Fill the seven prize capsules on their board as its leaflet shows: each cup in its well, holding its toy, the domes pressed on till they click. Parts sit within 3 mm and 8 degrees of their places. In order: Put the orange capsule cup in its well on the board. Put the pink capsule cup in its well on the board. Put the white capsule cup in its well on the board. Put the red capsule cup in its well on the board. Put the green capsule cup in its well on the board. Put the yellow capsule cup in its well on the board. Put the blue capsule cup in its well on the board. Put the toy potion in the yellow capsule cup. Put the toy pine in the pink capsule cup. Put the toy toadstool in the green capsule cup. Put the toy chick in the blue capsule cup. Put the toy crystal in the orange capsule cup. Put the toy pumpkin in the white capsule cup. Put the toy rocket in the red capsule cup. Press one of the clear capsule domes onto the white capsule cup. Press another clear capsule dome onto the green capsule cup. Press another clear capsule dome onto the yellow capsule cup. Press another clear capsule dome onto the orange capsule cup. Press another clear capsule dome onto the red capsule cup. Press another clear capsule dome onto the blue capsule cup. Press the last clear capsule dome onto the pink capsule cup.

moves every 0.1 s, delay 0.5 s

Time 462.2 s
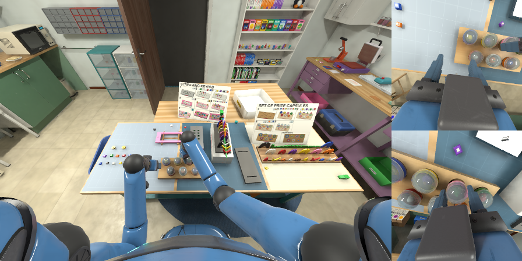C548 R490689360500600500586500550050e531642291 L443669339500591540600500500063e447656247 E500549

R500506500500500500513
R500504500
hold
hold
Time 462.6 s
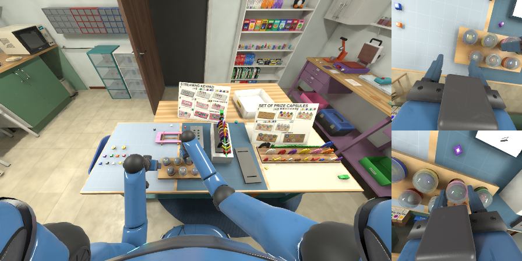C548 R490690360500600500586500550050e531642291 L443669339500591540600500500063e447656247 E500549

hold
hold
R500498500
R500491500
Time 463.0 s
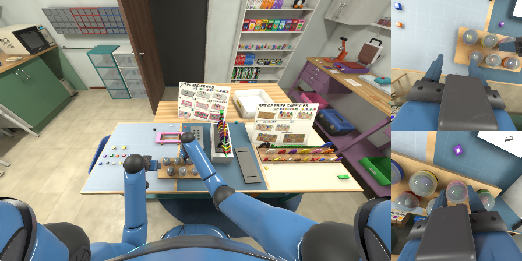C548 R490693360500600500586500550050e531643291 L443669339500591540600500500063e447656247 E500549

R500484500
R500478500
R500475499
R500477500
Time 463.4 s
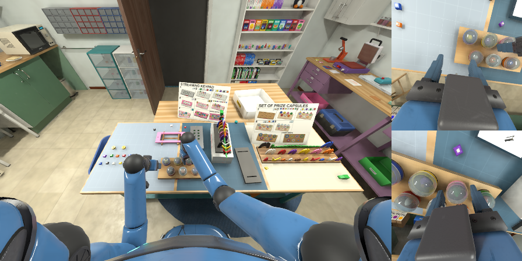C548 R490693360500600500586500550063e531643291 L443669339500591540600500500063e447656247 E500549

R500483500
R500490500
hold
hold
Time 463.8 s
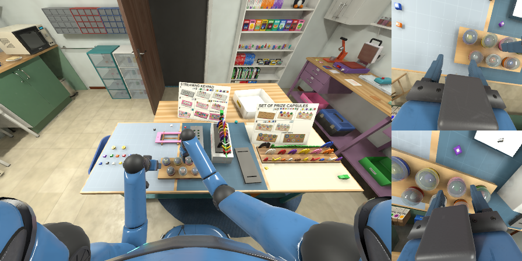C548 R490685360500600500586500550063e530642292 L443669339500591540600500500063e447656247 E500549

hold
R503490500505500503503
R506478500510501506506
R509469500513501507500
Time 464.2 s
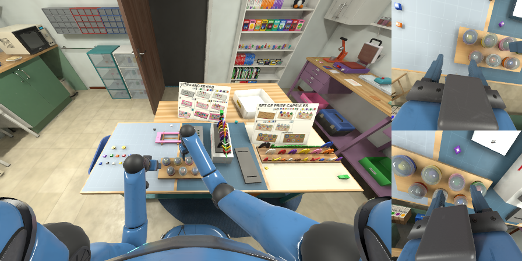C548 R490679360500600500586500550063e530641293 L443669339500591540600500500063e447656247 E500549

R512463500514502508511
R517459501515503509500
R521458503515504508505
R526459504514505507500
R530460505513507506505
